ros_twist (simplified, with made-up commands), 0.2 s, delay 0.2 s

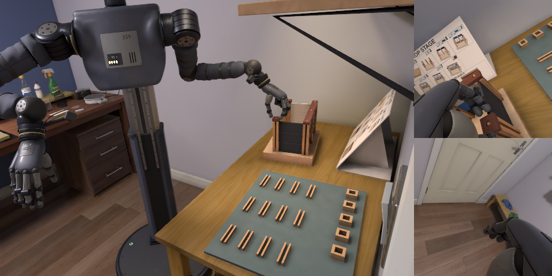R 483 -208 253, 0 0 -100, 100 0 0, 96, tips 15 -12 123, 21 106 124, 4 106 125, -13 107 122, -28 104 102. L 53 576 210, 4 -1 -100, -52 -86 -1, 30, tips 14 -24 125, 24 -69 126, 6 -70 125, -10 -42 56, -22 -42 51. Base. Camera 1176 178 664, -90 7 -42, 12 99 -9

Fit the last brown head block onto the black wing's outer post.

right_twist: {linear: {x: 0.000, y: 0.000, z: 0.000}, angular: {x: 0.00, y: 0.00, z: 0.00}}
right_gripper: {position: 0.096}
right_thumb: {thumb_x: 0.000, thumb_y: 0.000, thumb_z: 0.000}
right_index: {index_x: 0.000, index_y: 0.000, index_z: 0.000}
right_middle: {middle_x: 0.000, middle_y: 0.000, middle_z: 0.000}
right_ring: {ring_x: 0.000, ring_y: 0.000, ring_z: 0.000}
right_little: {little_x: 0.000, little_y: 0.000, little_z: 0.000}
left_twist: {linear: {x: -0.150, y: -0.020, z: 0.074}, angular: {x: 0.00, y: 0.00, z: 0.00}}
left_gripper: {position: 0.073}
left_thumb: {thumb_x: 0.005, thumb_y: 0.032, thumb_z: 0.005}
left_index: {index_x: 0.000, index_y: -0.032, index_z: 0.000}
left_middle: {middle_x: 0.000, middle_y: -0.026, middle_z: 0.006}
left_ring: {ring_x: 0.001, ring_y: -0.003, ring_z: 0.014}
left_little: {little_x: 0.000, little_y: 0.006, little_z: 0.008}
cmd_vel: {linear: {x: 0.000, y: 0.000}, angular: {z: 0.00}}
